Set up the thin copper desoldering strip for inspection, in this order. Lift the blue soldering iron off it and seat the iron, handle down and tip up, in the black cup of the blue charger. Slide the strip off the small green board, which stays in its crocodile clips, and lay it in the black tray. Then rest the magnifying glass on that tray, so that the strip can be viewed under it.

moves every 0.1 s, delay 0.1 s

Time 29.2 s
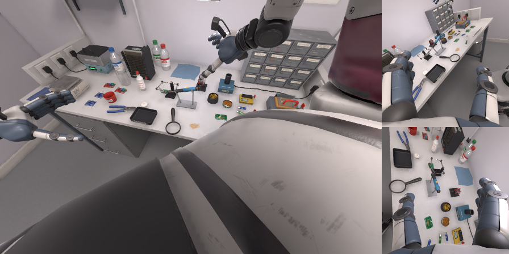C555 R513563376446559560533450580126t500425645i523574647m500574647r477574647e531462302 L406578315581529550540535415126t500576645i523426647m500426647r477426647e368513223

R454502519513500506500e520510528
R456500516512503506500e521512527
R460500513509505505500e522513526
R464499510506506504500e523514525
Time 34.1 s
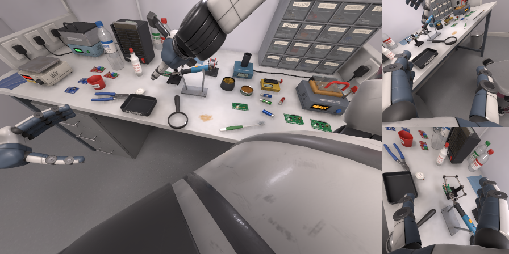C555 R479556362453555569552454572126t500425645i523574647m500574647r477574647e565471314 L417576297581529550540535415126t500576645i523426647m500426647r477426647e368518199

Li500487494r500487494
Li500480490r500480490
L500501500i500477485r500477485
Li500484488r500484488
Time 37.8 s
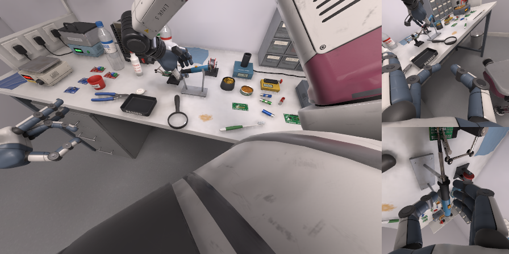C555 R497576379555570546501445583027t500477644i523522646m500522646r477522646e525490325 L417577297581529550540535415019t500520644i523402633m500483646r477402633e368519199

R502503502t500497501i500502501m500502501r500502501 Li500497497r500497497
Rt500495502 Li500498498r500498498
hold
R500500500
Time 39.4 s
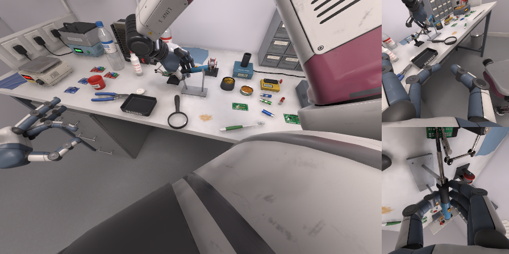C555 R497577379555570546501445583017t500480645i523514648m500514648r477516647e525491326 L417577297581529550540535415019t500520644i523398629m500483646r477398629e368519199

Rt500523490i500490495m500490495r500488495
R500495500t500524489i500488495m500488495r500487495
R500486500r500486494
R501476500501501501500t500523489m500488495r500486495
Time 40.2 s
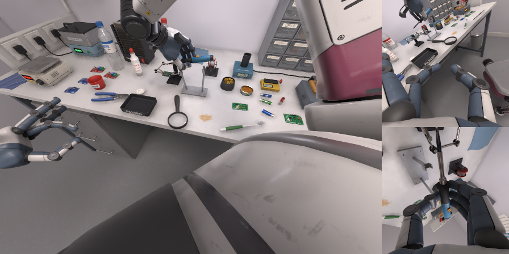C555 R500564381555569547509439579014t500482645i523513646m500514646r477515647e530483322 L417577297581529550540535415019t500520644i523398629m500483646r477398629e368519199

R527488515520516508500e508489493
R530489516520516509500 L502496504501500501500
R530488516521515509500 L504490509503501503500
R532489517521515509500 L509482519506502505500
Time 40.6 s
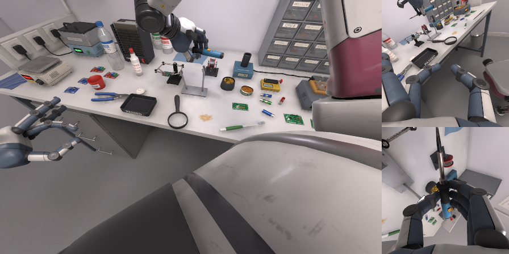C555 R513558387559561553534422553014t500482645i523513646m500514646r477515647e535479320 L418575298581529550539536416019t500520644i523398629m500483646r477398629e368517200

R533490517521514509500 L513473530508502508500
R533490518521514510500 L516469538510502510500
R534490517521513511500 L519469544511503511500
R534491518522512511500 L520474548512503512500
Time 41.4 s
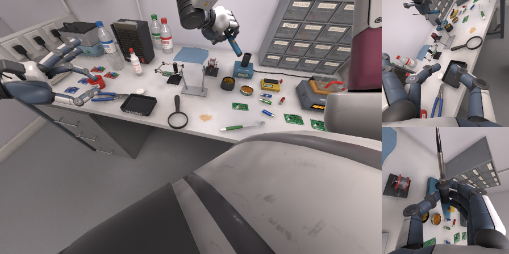C555 R542550403565544563567428481014t500482645i523513646m500514646r477515647e547476320 L433556333576538553515569429019t500520644i523398629m500483646r477398629e379506231

R533497518522509512500 L523502554511504512500
R532499517523509513500 L524509553511504512500
R532500516523509513500 L524515552511503512500
R530502516522508512500 L523522550510503512500
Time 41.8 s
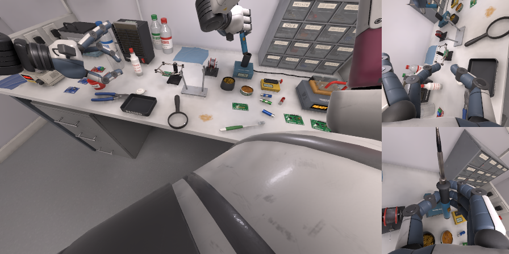C555 R556549411566534567573453451014t500482645i523513646m500514646r477515647e554478323 L443558357572543554497580441019t500520644i523398629m500483646r477398629e391510252

R527503515521506512500 L523527548510504511500
R524504513520505511500 L522531544509504511500
R520505510517505510500 L520532539508503510500
R515505508514504508500 L516527530507502508500
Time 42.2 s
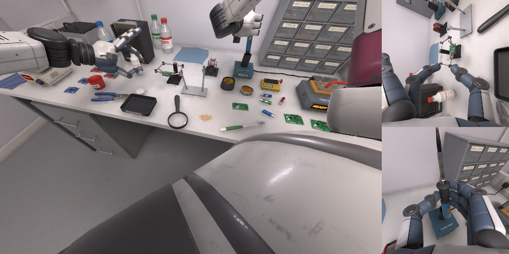C555 R568550417567525569574484434014t500482645i523513646m500514646r477515647e559483326 L453569376569547555480586452019t500520644i523398629m500483646r477398629e407522269

R512504506511502506500 L510521520505501505500
R508502503507501504500 L505512511503501503500
R503501501504501502500 L502506504
R501500500
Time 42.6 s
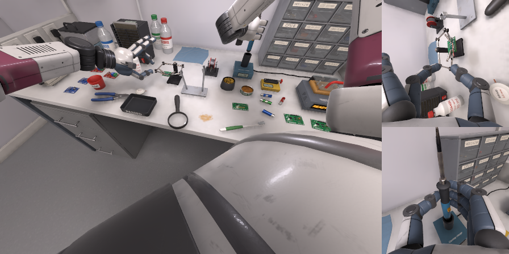C555 R572552419568521571572500431014t500482645i523513646m500514646r477515647e561485328 L457576384567548556473587458019t500520644i523398629m500483646r477398629e413529274

L499502500
hold
L500500500
hold
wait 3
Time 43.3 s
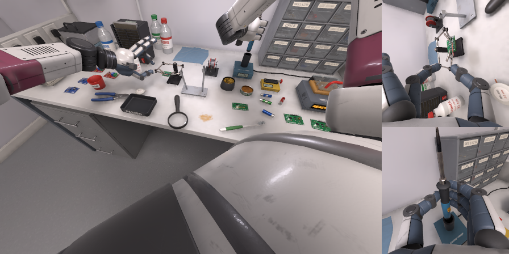C555 R572552420568521570572500431014t500482645i523513646m500514646r477515647e561485328 L457576384567548556473587458019t500520644i523398629m500483646r477398629e414529274

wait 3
R501503500498500501500
R502506500497500502500
R502507500497500502500
R502506500
R501507500
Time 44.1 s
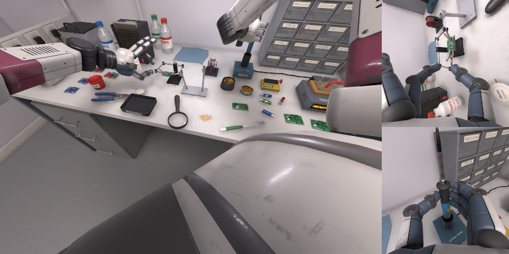C555 R573554420568525570572499430014t500482645i523513646m500514646r477515647e562486329 L457576384567548556473587458019t500520644i523398629m500483646r477398629e413529274

R500508500i500490497r500485494
R499510500
R500513500
R500516500
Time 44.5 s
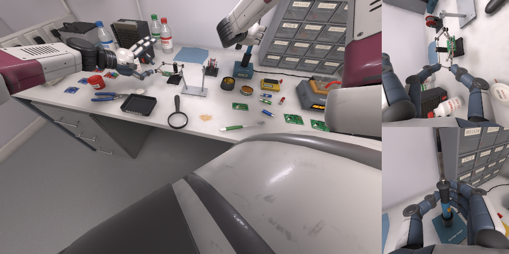C555 R573558420567525570572499431014t500482645i523513647m500514646r477515647e562488330 L457576384567548556473587458019t500520644i523398629m500483646r477398629e414529274

R500518500
R500518500
R500516500
R500512499
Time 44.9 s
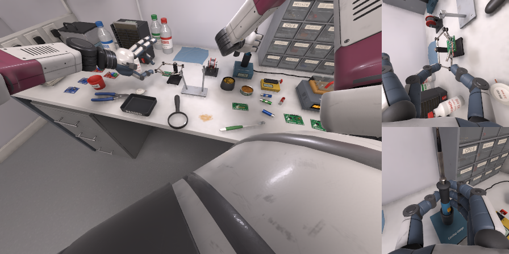C555 R573566420568525570572499431014t500482645i523513647m500514646r477515647e560493333 L457576384567548556473587458019t500520644i523398629m500483646r477398629e414529274

R500508499
hold
R500501500
hold
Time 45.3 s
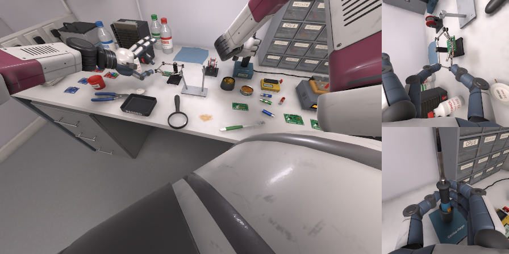C555 R573569420567525570572499431014t500482645i523513647m500514646r477515647e560494334 L457576384567548556473587458019t500520644i523398629m500483646r477398629e413529274

hold
Rt500512495i500495498m500494498r500492497
Rt500499500i500499500m500499500r500499500
Rt500498500i500502500m500501500r500501500
Rt500498500i500503500m500503500r500503500
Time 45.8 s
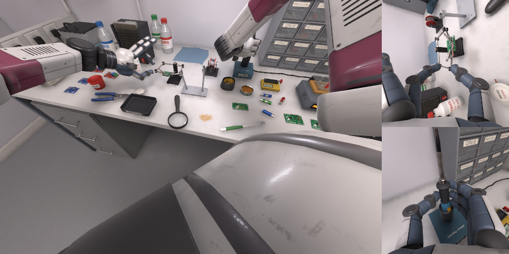C555 R573569419567525570572499431017t500480645i523513647m500514647r477516647e560494334 L457576384567548556473587458019t500520644i523398629m500483646r477398629e414529274

Rt500497500i500504500m500504500r500504500
Rt500493500i500511500m500509500r500509500
Rt500492500i500511500m500509500
Rt500495500
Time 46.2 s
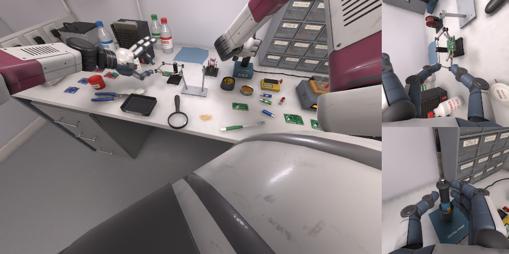C555 R573569419567525570572499431029t500475645i523522647m500522647r477523647e560494334 L457576384567548556473587458019t500520644i523398629m500483646r477398629e414529274

Ri500504500
hold
R497499497
R491499490r500500499
R484495484
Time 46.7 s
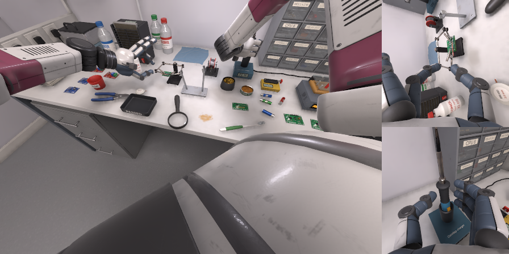C555 R572569418567525570572499431035t500473645i523526647m500525647r477525647e559493334 L457576384567548556473587458019t500520644i523398629m500483646r477398629e413529274

R479490479
R477482477
R477474477
R481473481
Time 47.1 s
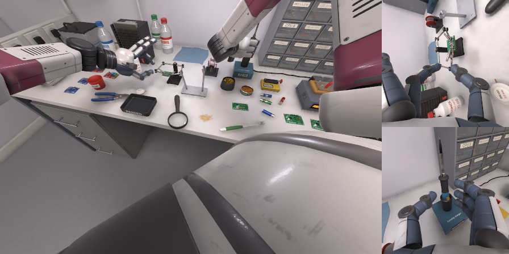C555 R563563409567525570572499431035t500473645i523526647m500525647r477525646e556486329 L457576384567548556473587458019t500520644i523398629m500483646r477398629e414529274

R487479487
R493488493
R497495497
hold
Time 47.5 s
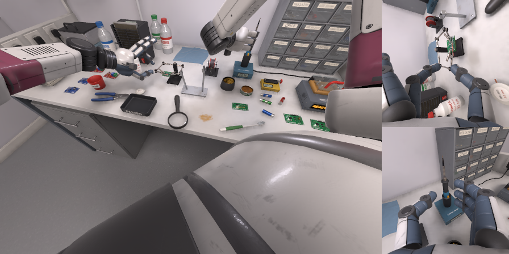C555 R558555404567525570572499431035t500473645i523526647m500525647r477525646e555481325 L457576384567548556473587458019t500520644i523398629m500483646r477398629e414529274

hold
hold
L501503500504500499500
L503507500509500498500
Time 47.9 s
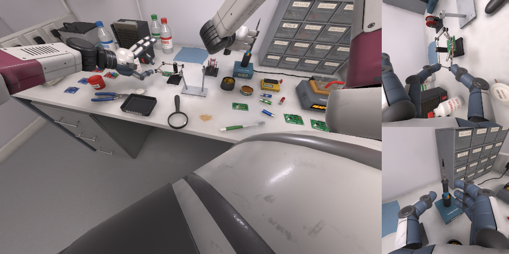C555 R558555404567525570572499431035t500473645i523526647m500525647r477525646e555481325 L457576384567548557473587459019t500520644i523398629m500483646r477398629e413530274

L504511500514500497500
L505513500517500496500
L506514500518500495500
L506513500518500495500
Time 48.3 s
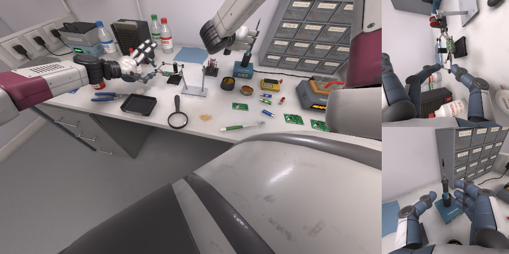C555 R558555404567525570572499431035t500473645i523526647m500525647r477525646e555481325 L459581385569531565477595479019t500520644i523398629m500483646r477398629e406543271

L506512500517500496500
L506511501515499497500
L508507501510499498500
L509503501505500498500
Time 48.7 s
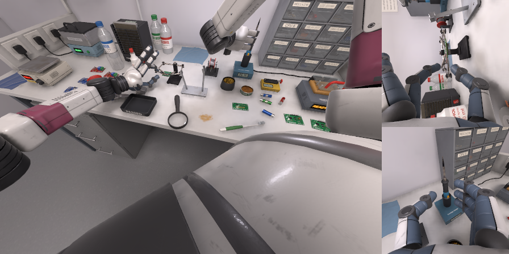C555 R558555404567525570572499431035t500473645i523526647m500525647r477525646e555481325 L462585385570512570482598501019t500520644i523398629m500483646r477398629e407559268

L509500501
L507500501
L505500501500500500500
hold
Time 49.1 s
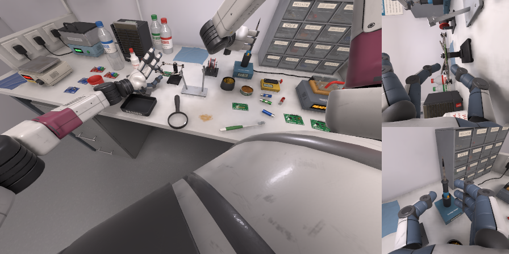C555 R558555404567525570572499431035t500473645i523526647m500525647r477525646e555481325 L465585385570509571483599504019t500520644i523398629m500483646r477398629e409560269

hold
hold
hold
L501500500t500496500m500505500
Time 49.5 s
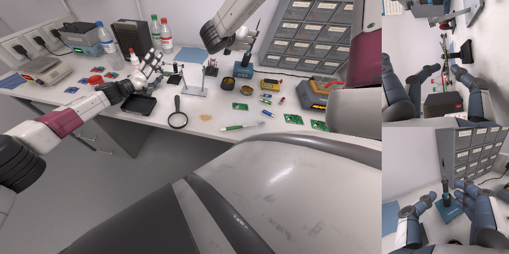C555 R558555404567525570572499431035t500473645i523526647m500525647r477525646e555481325 L466585386570509571483599504019t500520644i523398629m500483646r477398629e409560269

hold
L501499499
Lt500496500m500505500
L500500500t500496500m500505500
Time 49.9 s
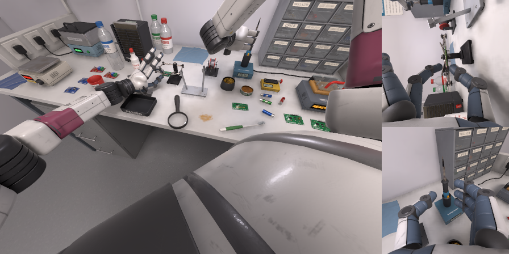C555 R558555404567525570572499431035t500473645i523526647m500525647r477525646e555481325 L466585385570509571483599504011t500516644i523398629m500487646r477398629e409560269

Lm500505500
Lt500496501m500505500
Lt500496501m500505500
Lt500496500
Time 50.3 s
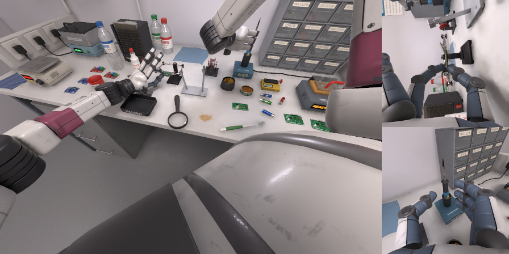C555 R558555404567525570572499431035t500473645i523526647m500525647r477525646e555481325 L466585385570509571483599504002t500512645i523398629m500493647r477398629e409560269

L499500500t500495500m500501500
L493500501t500497498i500501501m500505497r500501501
L487500502t500495497i500504504m500510495r500504504
L483500502t500494497i500506505m500513494r500506505
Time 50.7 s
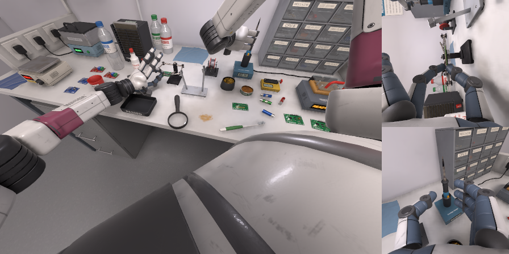C555 R558555404567525570572499431035t500473645i523526647m500525647r477525646e555481325 L464585386570509571483599504000t500509645i523398630m500494647r477398629e409560269

L482500502t500495498i500506505m500509496r500506505
L481499501500500501500t500497499i500506505m500504499r500506505
L482499498499500504500i500506505r500506505
L486497488496501510500m500504498
